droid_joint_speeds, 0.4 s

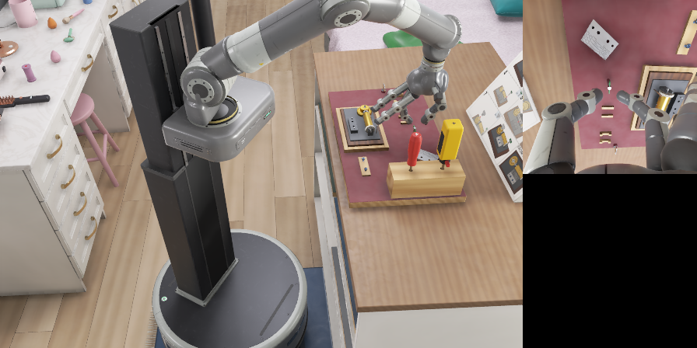R joints -14 51 42 88 -55 69 -165, 501 400 111, -6 -4 -100, -85 -52 7, 23, tips 0 -24 176, 30 124 157, 0 22 178, -30 124 157. Torso joints 832. Base. Camera 776 -868 1066, -41 61 -68, 86 51 -6

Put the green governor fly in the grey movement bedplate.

[-0.01, 0.06, -0.03, 0.02, -0.02, -0.09, 0.06, 0.84, 0.000, 0.000, 0.000, 0.000, 0.000, 0.000, 0.000, 0.000, 0.000, 0.000, 0.000, 0.000, 0.000, 0.000, 0.000, 0.000]
